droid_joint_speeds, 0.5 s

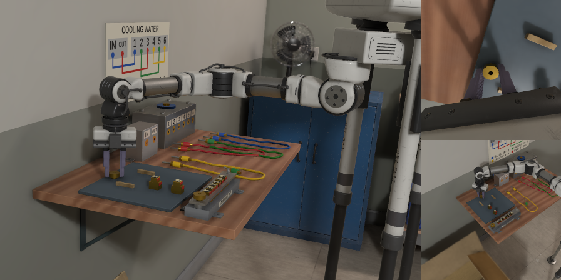R joints 40 89 -90 75 -91 89 -57, 855 -25 28, 1 1 -100, -100 -4 -1, 28. Torso joints 661. Base. Camera 847 1292 470, -18 -95 -25, -98 17 6

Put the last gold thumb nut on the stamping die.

[0.01, 0.13, 0.09, 0.02, 0.11, 0.14, -0.07, 0.78, 0.000, 0.000, 0.000, 0.000]
